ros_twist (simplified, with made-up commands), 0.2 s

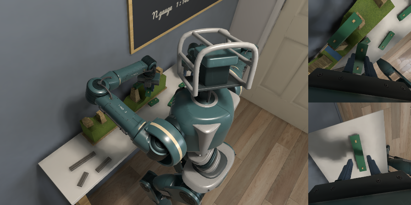R 346 -415 57, -1 1 -100, -100 4 1, 42. L 380 -79 163, 10 -16 -98, -84 -55 0, 27. Base. Camera -199 566 1034, 42 -51 -75, -74 -67 3

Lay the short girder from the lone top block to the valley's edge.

right_twist: {linear: {x: 0.001, y: 0.000, z: -0.002}, angular: {x: 0.00, y: 0.00, z: 0.00}}
right_gripper: {position: 0.042}
left_twist: {linear: {x: 0.105, y: -0.164, z: 0.053}, angular: {x: 0.01, y: -0.01, z: -0.73}}
left_gripper: {position: 0.000}
cmd_vel: {linear: {x: 0.000, y: 0.000}, angular: {z: 0.00}}
